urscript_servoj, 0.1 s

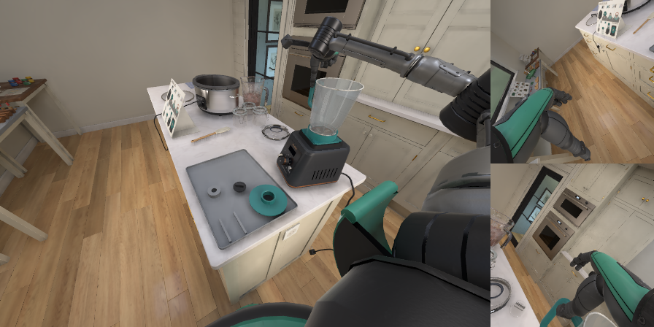R joints 132 75 -121 89 36 -74 72, 537 -613 390, 28 -43 -86, 47 -72 51, 81, tips 15 -2 124, 24 95 126, 6 94 125, -10 40 66, -21 39 60. L joints 31 79 8 112 80 -95 21, 411 406 375, 0 0 -100, -100 0 0, 96, tips 15 12 123, 21 -106 124, 4 -106 125, -13 -107 122, -28 -104 102. Torso joints 380. Base. Head -30 40. Camera 83 -42 533, 65 -38 -66, -50 -87 1
servoj([2.3118, 1.3162, -2.1062, 1.5471, 0.6334, -1.2941, 1.2516]) # right
rq_move(40) # right
set_thumb([0.015, -0.002, 0.124]) # right
set_index([0.024, 0.095, 0.126]) # right
set_middle([0.006, 0.094, 0.125]) # right
set_ring([-0.010, 0.040, 0.066]) # right
set_little([-0.021, 0.039, 0.060]) # right
servoj([0.5494, 1.3820, 0.1315, 1.9611, 1.4022, -1.6545, 0.3603]) # left
rq_move(0) # left
set_thumb([0.015, 0.012, 0.123]) # left
set_index([0.021, -0.106, 0.124]) # left
set_middle([0.004, -0.106, 0.125]) # left
set_ring([-0.013, -0.107, 0.122]) # left
set_little([-0.028, -0.104, 0.102]) # left
set_torso([0.380])
set_base([0.000, 0.000, 0.0000])
set_head([-0.5238, 0.6979])

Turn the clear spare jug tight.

servoj([2.3196, 1.4225, -2.0691, 1.4972, 0.6122, -1.1956, 1.1345]) # right
rq_move(43) # right
set_thumb([0.015, -0.001, 0.125]) # right
servoj([0.5447, 1.3805, 0.1388, 1.9633, 1.4018, -1.6577, 0.3608]) # left
set_base([0.000, 0.000, 0.0003])
